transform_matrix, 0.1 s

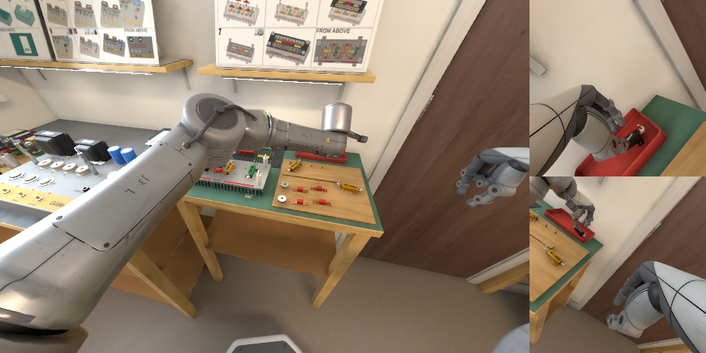R 367 -474 138, 0 1 -100, 95 -31 0, 8, tips 16 33 134, 16 68 136, 7 47 80, -11 43 71. L 721 -333 54, 27 -9 -96, -80 54 -27, 20, tips 16 -32 134, 25 -69 136, 7 -69 135, -11 -43 71. Base. Head -5 41. Camera 139 -11 421, 75 -6 -65, -8 -100 0
right matrix: 0.310 0.951 0.002 0.367 0.951 -0.310 0.005 -0.474 0.006 0.001 -1.000 0.138; gripper: 0.008; thumb: 0.016 0.033 0.134; index: 0.016 0.068 0.136; middle: 0.007 0.047 0.080; ring: -0.011 0.043 0.071
left matrix: -0.540 -0.798 0.268 0.721 -0.838 0.538 -0.086 -0.333 -0.076 -0.271 -0.960 0.054; gripper: 0.020; thumb: 0.016 -0.032 0.134; index: 0.025 -0.069 0.136; middle: 0.007 -0.069 0.135; ring: -0.011 -0.043 0.071
base: 0.000 0.000 0.000
head: -0.082 0.708

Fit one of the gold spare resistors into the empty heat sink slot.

right matrix: 0.310 0.951 0.003 0.366 0.951 -0.310 0.004 -0.474 0.005 0.001 -1.000 0.138; thumb: 0.015 0.033 0.134
left matrix: -0.525 -0.825 0.210 0.676 -0.849 0.524 -0.066 -0.330 -0.056 -0.213 -0.976 0.081; index: 0.025 -0.068 0.135
